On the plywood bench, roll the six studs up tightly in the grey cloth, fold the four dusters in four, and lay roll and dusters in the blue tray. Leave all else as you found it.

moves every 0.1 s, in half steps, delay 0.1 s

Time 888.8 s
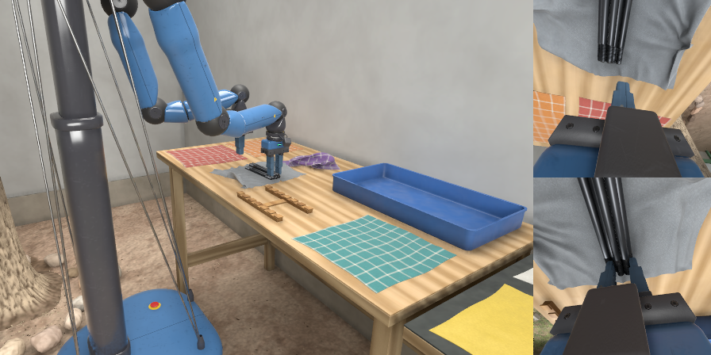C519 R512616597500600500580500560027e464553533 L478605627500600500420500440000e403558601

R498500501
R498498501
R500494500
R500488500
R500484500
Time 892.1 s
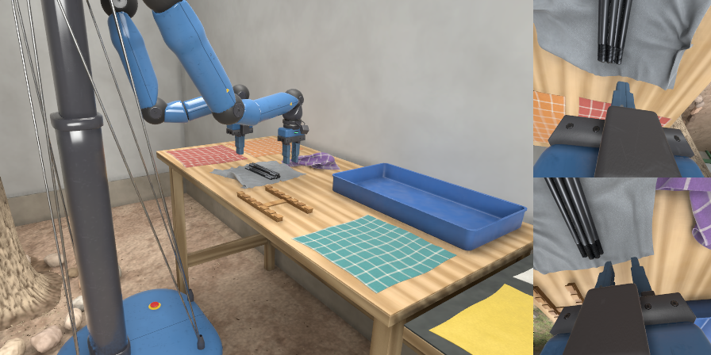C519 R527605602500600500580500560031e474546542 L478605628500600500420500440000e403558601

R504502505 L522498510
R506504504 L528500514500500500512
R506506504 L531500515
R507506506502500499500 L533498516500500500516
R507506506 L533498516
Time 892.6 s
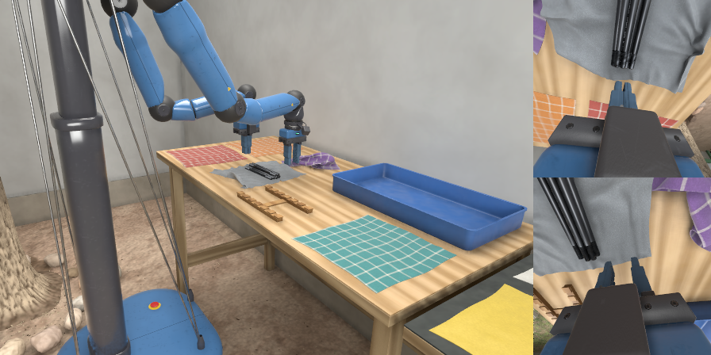C519 R528607603500600500580500560031e476545543 L485605631499600500420499440010e409557604

R508504508 L533500516500500500504
R508506508 L532500514
R508506508 L532498512500500500503
R510508507 L529500511
R510506509501500497500 L529504511
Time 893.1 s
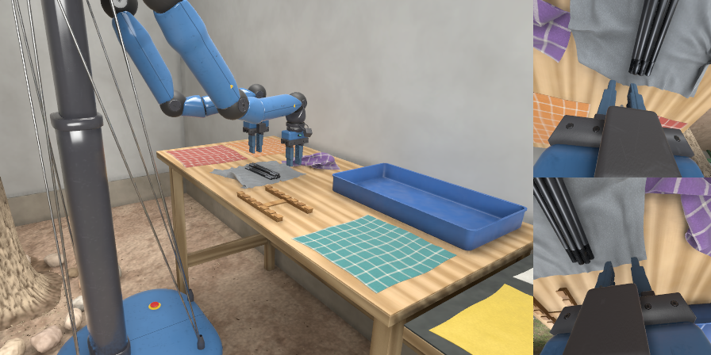C519 R530608605500600500580500560031e478543545 L493605635499600500420499440023e419553607

R510506509 L531506511501500497500
R508506508 L532508508501500497505
R508506508 L532512508
R508506508 L532512508
R507506506 L531514506
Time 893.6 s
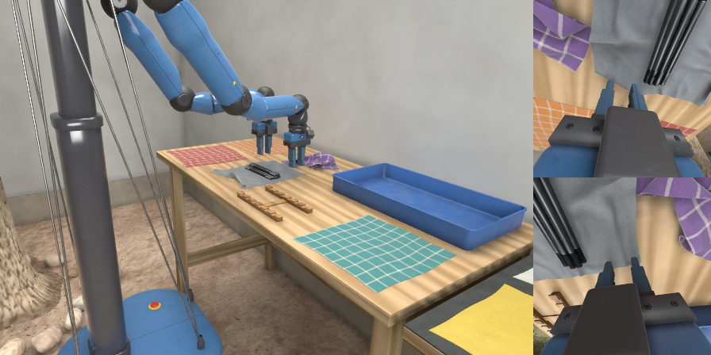C519 R533611607501600501580499560031e480540547 L503607638500600500420500440028e427548610

R507506506 L530514504501500497503
R507504506 L527512506
R506502504 L524512505
R503504503 L519510503
R503502503 L513506501
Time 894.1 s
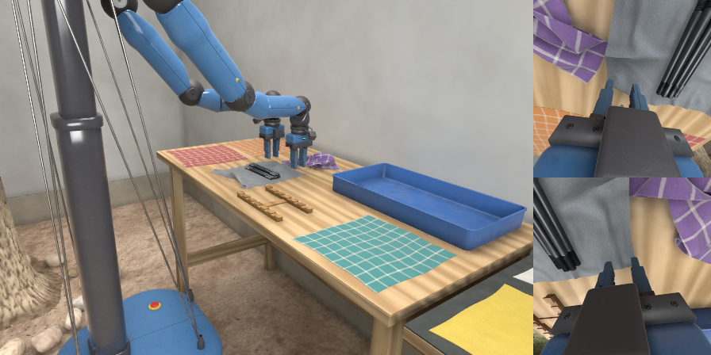C519 R535612609501600501580499560031e482537550 L510611639501600500420501440031e434543612

R501500502 L506504499
hold
hold
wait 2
R500504500 L500504500
R500508500 L500508500
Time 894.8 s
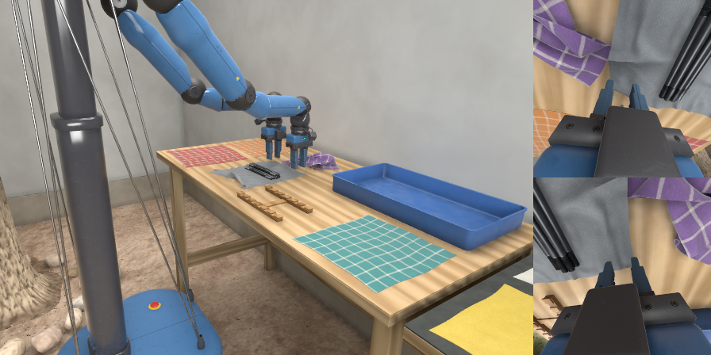C519 R535612609501600501580499560031e483536550 L511612639501600500420501440031e436542613

R500510500 L500510500
R500512500 L500514500
R500514500 L502514499
R499514498 L500514500
R499512498 L500512500
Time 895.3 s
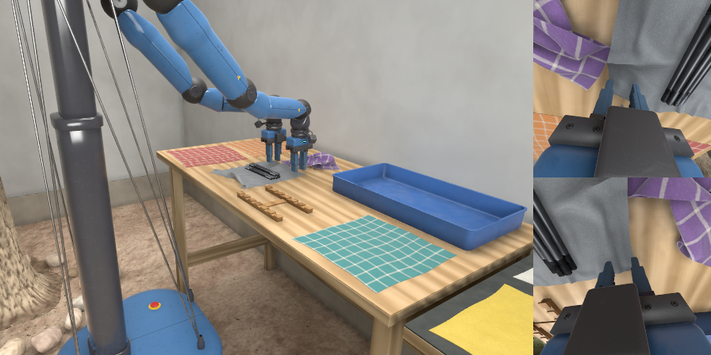C519 R535616609501600501580499560031e484535551 L512616639501600500420501440031e437541613

R500510500 L500512500
R500508500 L502508499
R500508500 L500506500
R500506500 L500504500
R500504500 L500504500
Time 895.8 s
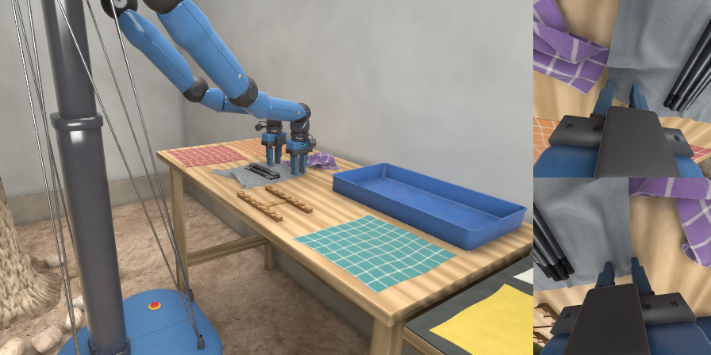C519 R535619609501600501580499560031e484534552 L512619639501600500420501440031e438540613

hold
hold
hold
L500502500
R497502499500502500493 L500502500502500499494
L497502499
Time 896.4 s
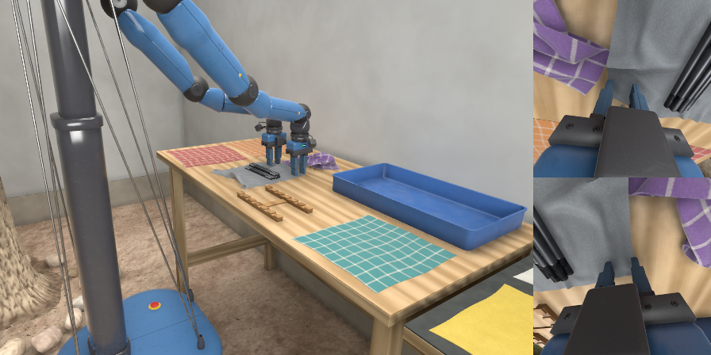C519 R535619609501600501580499560032e485534552 L512619639501600500420501440031e439540614

R497502497500500500490 L497502497500500500490
R494502496 L494502496
R494502496500500500493 L494502496500500500494
R496502495 L496502495
R497502497500500500497 L496502495500500500496
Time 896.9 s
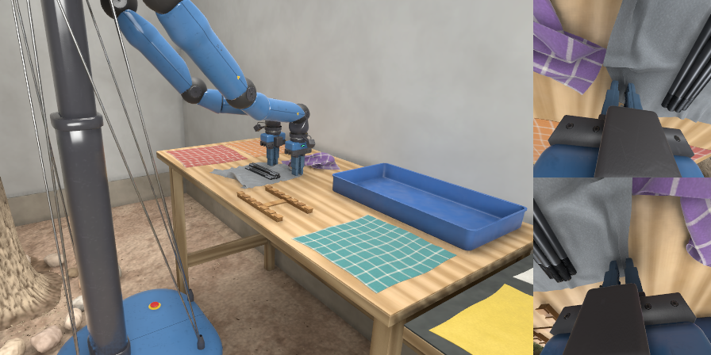C519 R534619608501600501580499560014e483535551 L511619638501600501420501440015e437541613

R494502496 L494502496
R494502496500500500494 L495502498500500500494
R493502494500500500494 L494502496500500500494
R493502494 L493502494
hold
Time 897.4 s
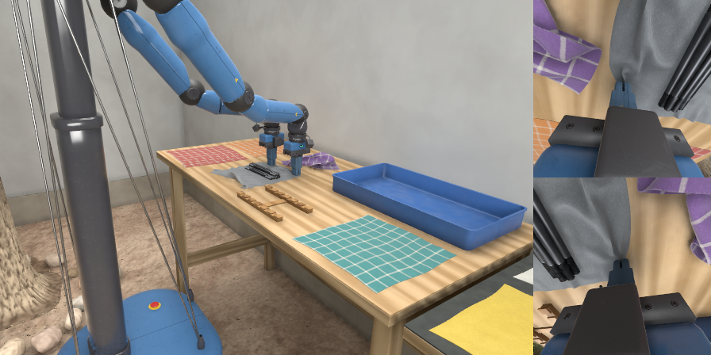C519 R533619607501600501580498560002e482538549 L509619637501600501420501440002e435543612

hold
hold
hold
R497496499 L498496501
R497490499 L498490501
R498482501 L498484501
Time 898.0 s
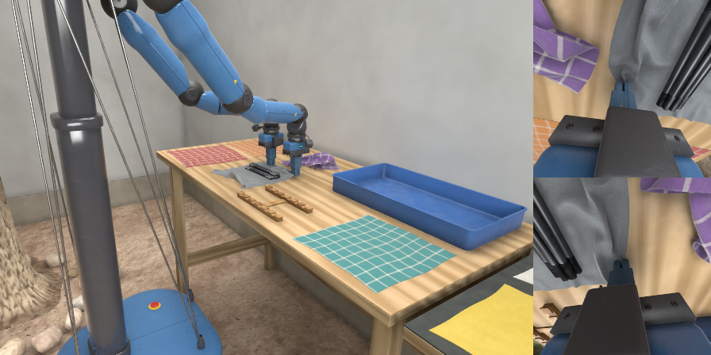C519 R532619607501600501580498560002e481539548 L509619637501600501420501440002e434543612

R499478498502500499500 L498480501501500497500
R496476495503500497500 L496476500505500496500
R495474493504500494500 L492474497505500496500
R492472492506500493500 L490474493504500494500
R491472489506500493500 L489476494506500493500
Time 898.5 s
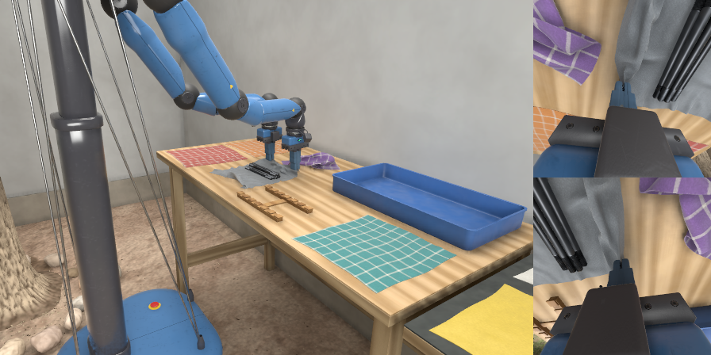C519 R531612606505600503580494560002e477543545 L508612637504600503420505440002e430546610

R488474488504500494500 L486476493506500493500
R488474488504500494500 L485476491506500493500
R485476487506500493500 L484478489506500493500
R483480486508500492500 L484480488505500491500
R480482485507500490500 L481482486505500491500
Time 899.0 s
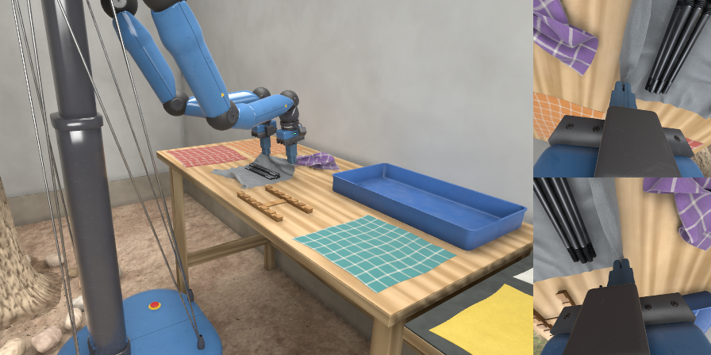C519 R528605603511599509579486559002e470549537 L504606635511599509421514441002e422552606

R478482484505500491500 L480484485506500493500
R478486484506500493500 L480486485508500492500
R479488483508500492500 L478490485507500490500
R477492482507500490500 L479492483507500490500
R477494482505500491500 L479494483507500490500
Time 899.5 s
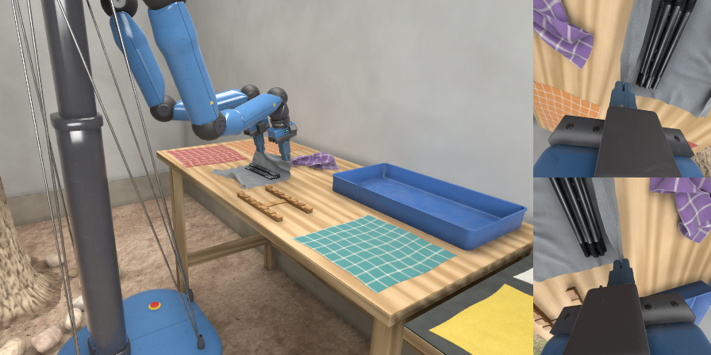C519 R522601598519597515578475558002e462555529 L498602630520597515422525442002e411556602

R478498484505500491500 L478498484508500492500
R478500485508500492500 L480500485506500493500
R480502485508500492500 L483502486505500491500
R483504486506500493500 L484502488506500493500
R486504489504500494500 L487504490504500494500
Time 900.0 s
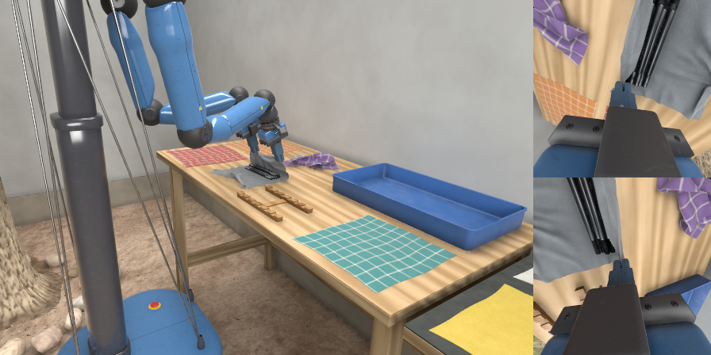C519 R516601593527594521575466556002e453559519 L493602626527594521425534444002e400559598

R490502491502500495500 L490504491502500495500
R494502496501500497500
L497500499502500499500
R500500500
hold
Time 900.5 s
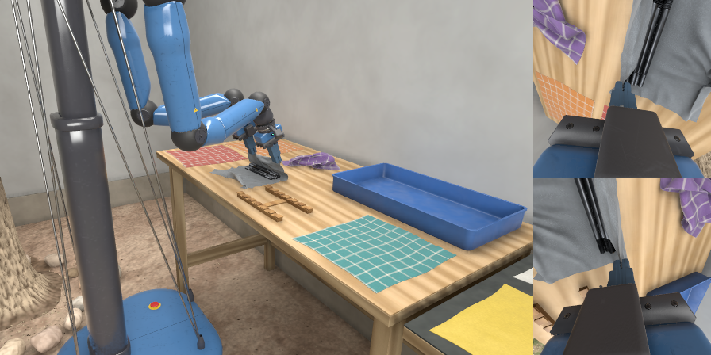C519 R514601592530593522574463556002e450560515 L491602625530593523426538444002e396560597

hold
R494500496503500497500 L497500497502500499500
R490500491505500496500 L490502493503500497500
R486502489505500496500 L487504490504500494500
R484506489504500494500 L487504490506500493500
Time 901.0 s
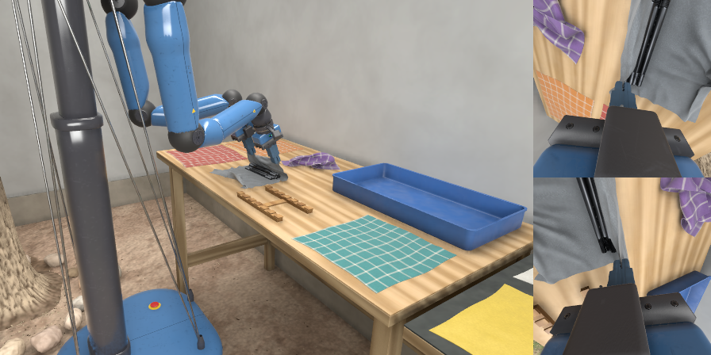C519 R513602591531592524574460555002e448560513 L490603624531592524427540445002e394560596

R484508489505500491500 L487506490506500493500
R484510488508500492500 L487508490505500491500
R486510489508500492500 L487512490507500490500
R486512489507500490500 L490512491507500490500
R484514489507500490500 L490514491507500490500
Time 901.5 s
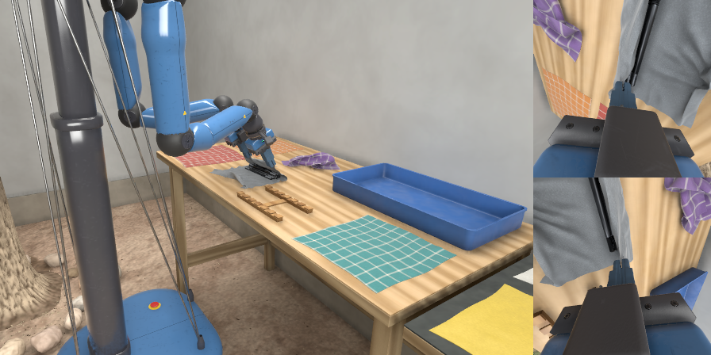C519 R509604588537588529571453552002e442561505 L486605621538588529430547447002e385561595

R487516490507500490500 L490514491507500490500
R490516493507500490500 L491514495507500490500
R491518495508500492500 L494514496508500492500
R493518494506500493500 L496514495506502493500
R496514495504500494500 L497514497504500494500
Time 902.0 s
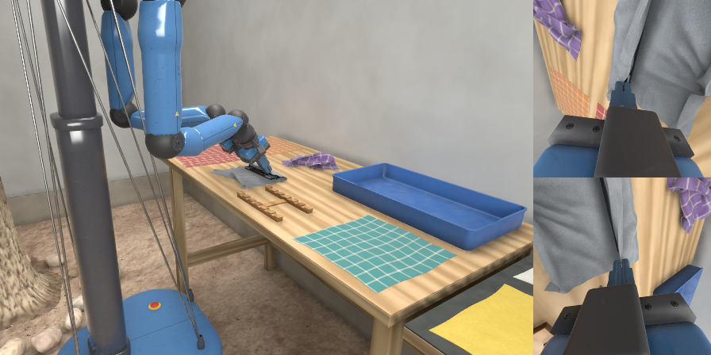C519 R506609586545582535566443549002e438561497 L484609619545582535434557451002e378561594

R497512497504500494500 L497510499504500494500
R497510499505500496500 L497506499504500494500
hold
L500502500500500500500
hold
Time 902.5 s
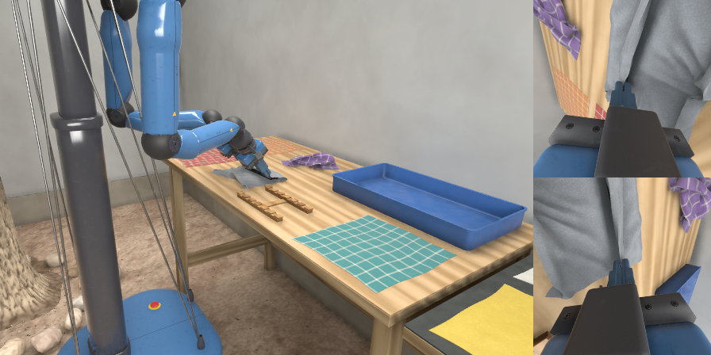C519 R505611585548579537564439547002e436560494 L483611619549579537437561452002e375560594

L500500500
hold
R500504500501500497500 L497502499502500499500
R499506498 L497506499503500497500
R497508499502500495500 L499508498504500494500
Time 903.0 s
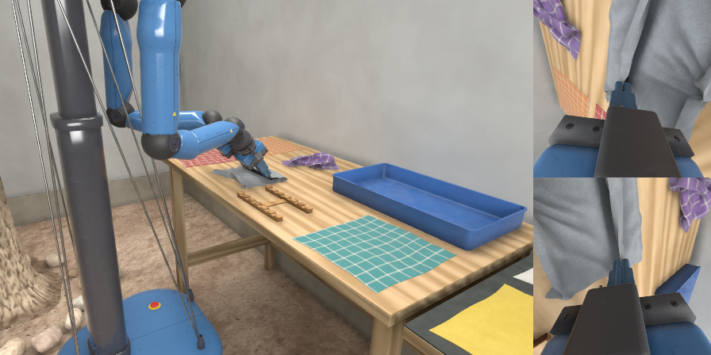C519 R505612585549579538563438547002e436560494 L483612619549579538437562453002e375560594

R497510499504500494500 L499508498504500494500
R499510498506500493500 L499508498504500494500
R500510500506500493500 L499508498504500494500
R500510500505500496500 L498508501505500496500
R500508500503500497500 L500506500505500496500
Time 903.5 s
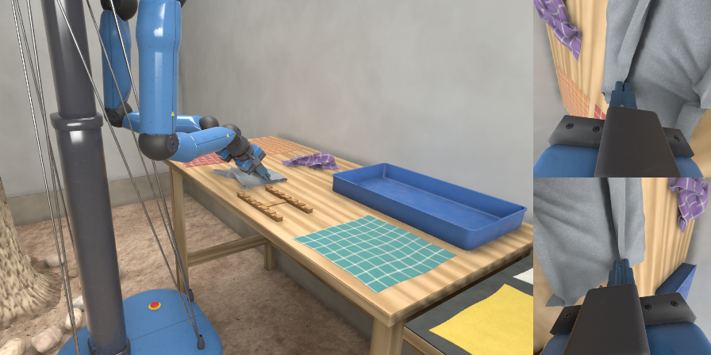C519 R505614585553574540560433544002e435560492 L483614619553575540440567455002e373560595

R500504500503500497500 L500504500503500497500
R500504500503500497500 L500504500501500497500
hold
hold
hold
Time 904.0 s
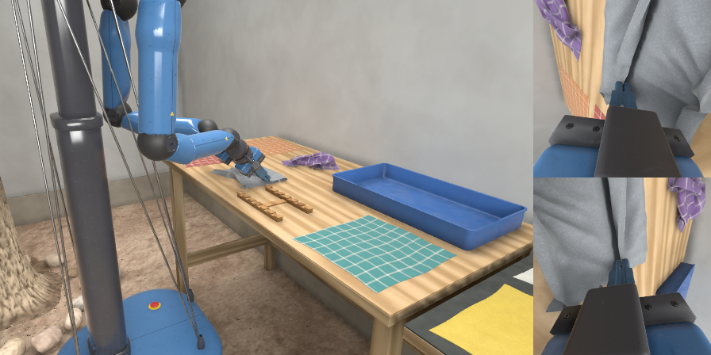C519 R505616585555572542558431542002e435560491 L483616619555572542442569457002e372560595

R503496501500500500506 L501498502500500500506
R503496503500500500512 L503496503500500500512
R503494503 L503494503
R503494503500500500509 L503494503500500500516
R503496503 L503494503
R503498501 L503496503
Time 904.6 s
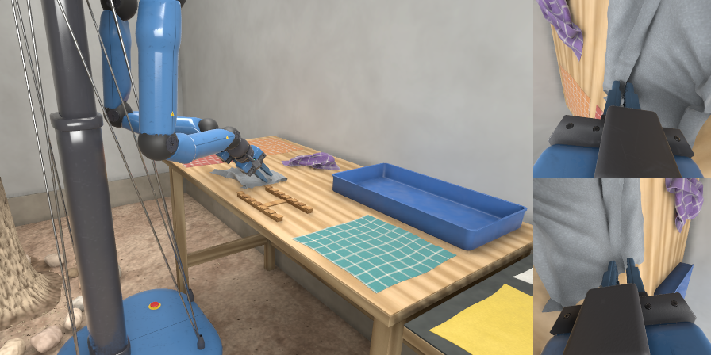C519 R506615586555572542558431542018e435560492 L484615619555572542442569457017e373560595

hold
hold
L499498498
R497498499 L497498497
R494496496 L494498496
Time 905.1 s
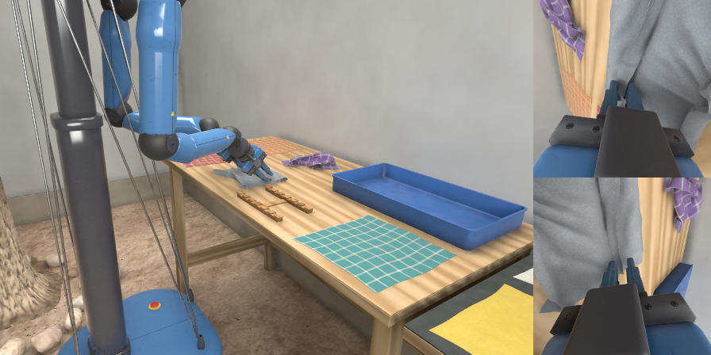C519 R506615586555572542558431542018e435560492 L485614620555572542442569457018e373560595

R493496494 L494496496
R491494495 L491494495
R491494495 L490494493
R490494493 L490494493
R490492493 L490492493
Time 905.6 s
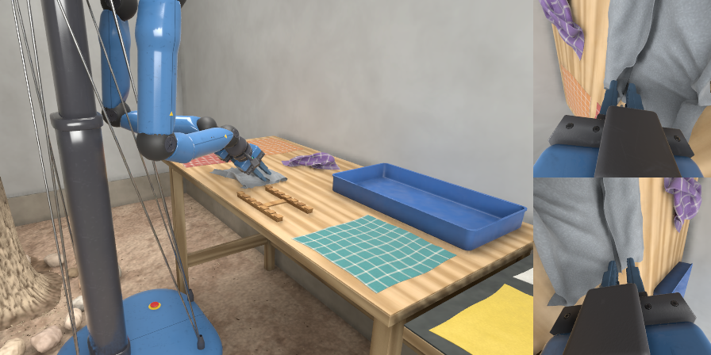C519 R504613584555572542558431542018e434559490 L482613618555572542442569457018e371560595

R489492494 L490492493
R490492493 L489492494
R490492493 L489492494
R491490495 L493490494
R491490495497500503500 L493490494499500503500
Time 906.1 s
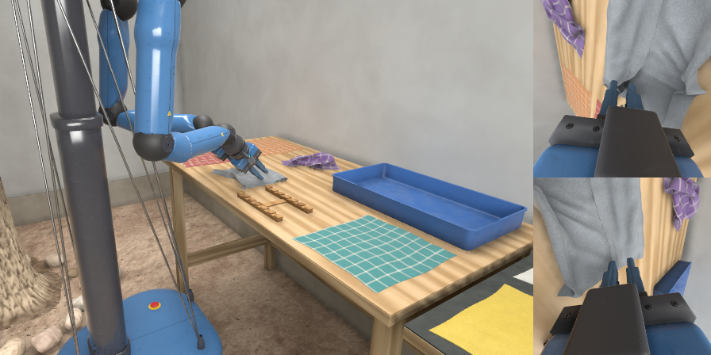C519 R501611583555572542558431542018e433559487 L480611617555572542442569457018e368560595

R493490494496500506504 L493490494496500506504
R494486496493498510500 L494488496493500510500
R494486496489498516508 L494486496491500515508
R494484496488500518500 L494482496488500518500
R494484496486500519509 L494482496486498519504
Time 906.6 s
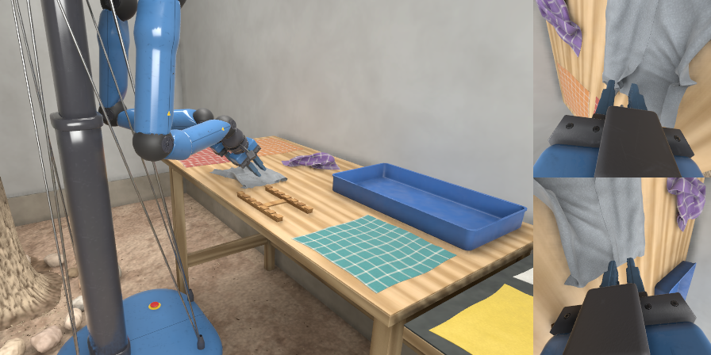C519 R499608581549578539563438547021e433559488 L478608615550578539437563454026e369560595

R495482498486500519500 L494484496486498519500
R497484497486500519500 L495486498488500518500
R497488497489500516500 L497488497489500516500
R497490499492500512500 L497490497492498512500
R499494498495500509500 L497494499497498508500
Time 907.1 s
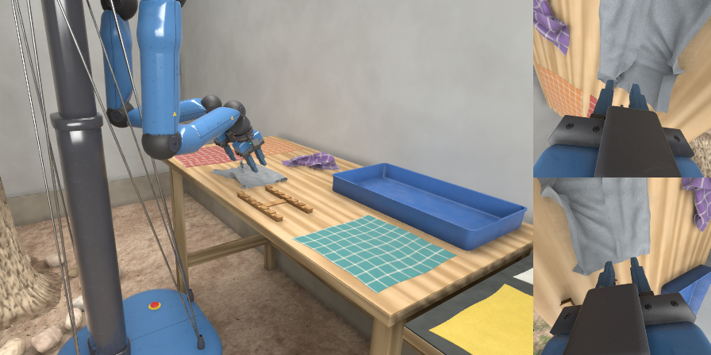C519 R498604580535589529572455553030e436560495 L476604614535589529428545447030e376561594

R500496500497500503503 L500496500499500503500
hold
L500500500
hold
hold
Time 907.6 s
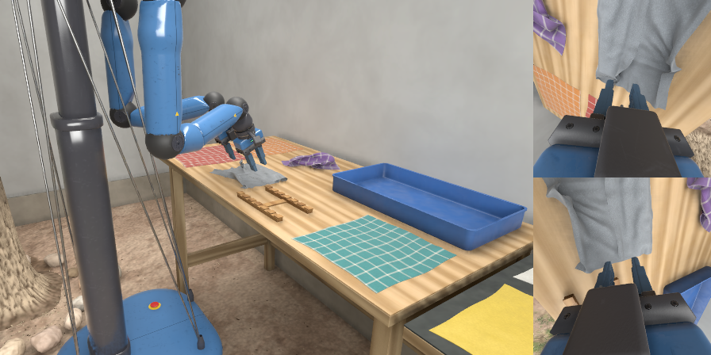C519 R498603580531591527574459554033e438561497 L476603614532591527427542446030e378561594

hold
R497502497498500501500 L496500500499500503500
R494502496497500503500 L491502500495500504500
R492504497496500506500 L488504499494500507500
R491504495492500508500 L486504497492500508500
R490504493491500510500 L483504496491500508500
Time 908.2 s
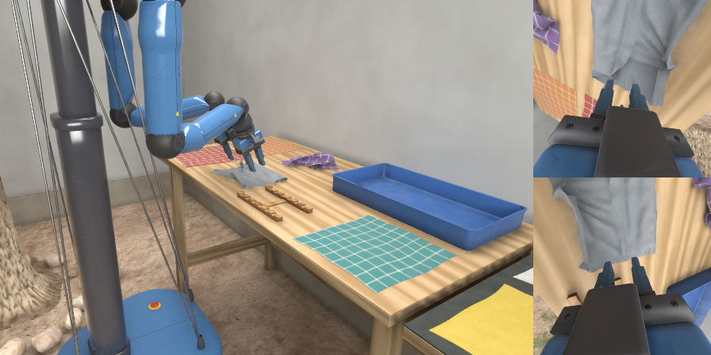C519 R496604579528593524575463555033e438561498 L474603614529593524426537445030e378561594

R489504494491500510500 L481506497491500510500
R486506493490500511500 L479508496492500512500
R483508492490500511500 L479508496490500513500
R485508491490500513500 L477506497489500514500
R485506491489500514500 L476506495489500514500
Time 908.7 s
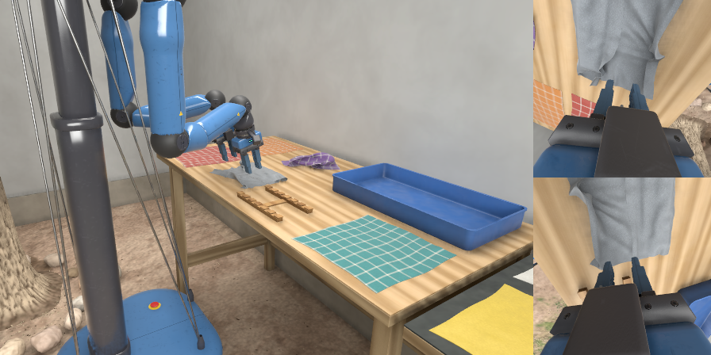C519 R492606577518597515578476558033e440561501 L468605613519597516422524442030e379561594

R486506493489500514500 L479506496490498513500
R486506493490500511500 L479506496490500513500
R486506493490500511500 L479506496490500511500
R486506493490500511500 L481506495490500511500
R489504494491500510500 L483504496491500510500
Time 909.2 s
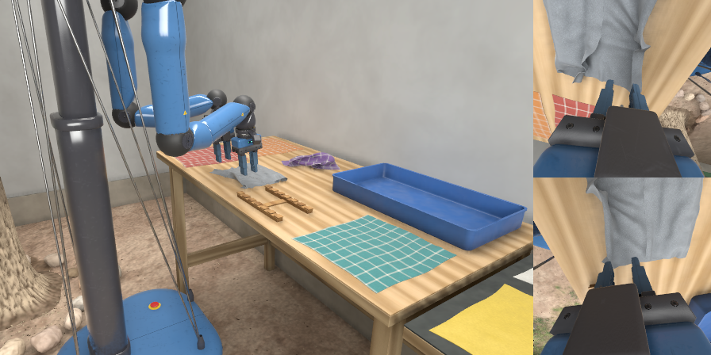C519 R489608575507600505580491560033e442561505 L462607612507600506420509440030e380561594

R490504493493500510500 L484504498493500510500
R491504495494500507500 L486504497494500507500
R494502496495500504500 L490502498495500504500
L496502500497500503500
L498500501
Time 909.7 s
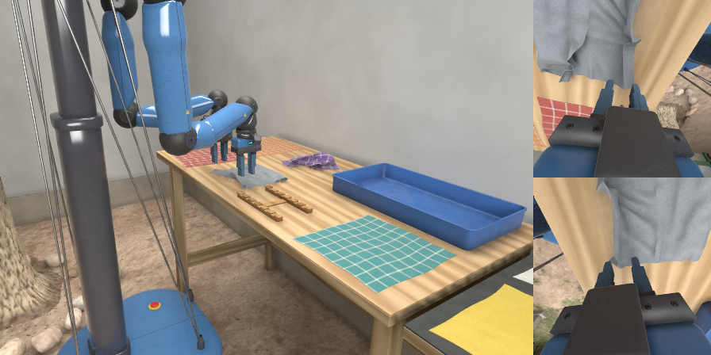C519 R486609574500600500580500560033e444561507 L459608611500600500420500440030e381561594

hold
hold
R498504501 L499504498
R497508499 L501508497
R497510497 L501512497
R497512497 L501512497
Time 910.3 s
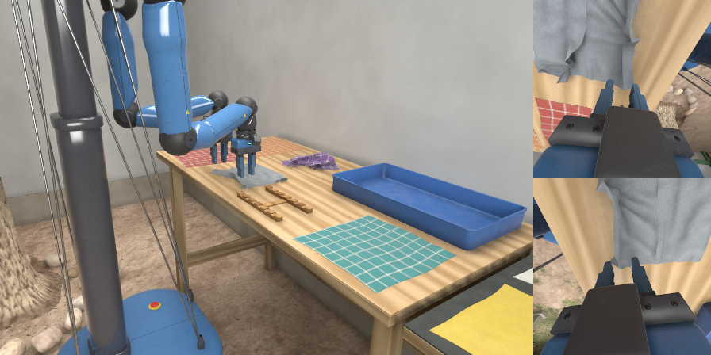C519 R486609574500600500580500560033e444561507 L459609611500600500420500440030e381561594

R497514497 L500514496
R499514498 L500516496
R499514498 L501516497
R497516497 L501516497
R497516497 L503516497
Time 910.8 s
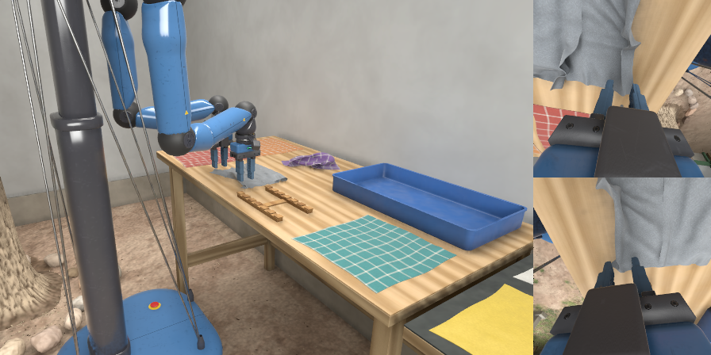C519 R486613574500600500580500560033e443561506 L459613610500600500420500440030e381561594

R497514499 L501516497
R499512498 L499514498
R500512500 L499512498
R500510500 L500510500
R500510500 L500510500
